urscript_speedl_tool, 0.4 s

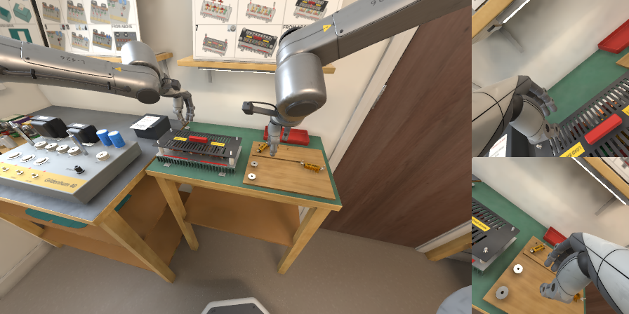R 113 291 385, -1 100 1, 23 0 97, 32, tips 15 27 134, 26 75 135, 7 75 135, -11 43 71. L -190 284 549, 0 100 1, -30 0 -95, 22, tips 16 -32 134, 25 -69 135, 7 -71 135, -11 -43 71. Base. Head -5 41. Camera 420, 0 65 76, 100 0 0

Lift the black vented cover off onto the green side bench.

speedl(in_tool([-0.002, 0.000, 0.001, 0.00, 0.00, 0.00]), a=5) # right
rq_move(177) # right
set_thumb([0.000, 0.000, 0.000]) # right
set_index([0.000, 0.000, 0.000]) # right
set_middle([0.000, 0.000, 0.000]) # right
set_ring([0.000, 0.000, 0.000]) # right
speedl(in_tool([0.142, 0.098, -0.008, 0.00, -0.01, -0.15]), a=5) # left
rq_move(218) # left
set_thumb([0.002, -0.005, -0.002]) # left
set_index([0.001, 0.003, -0.001]) # left
set_middle([0.000, 0.008, -0.002]) # left
set_ring([0.001, 0.000, -0.001]) # left
set_base([0.000, 0.000, 0.000])
set_head([0.00, 0.00])
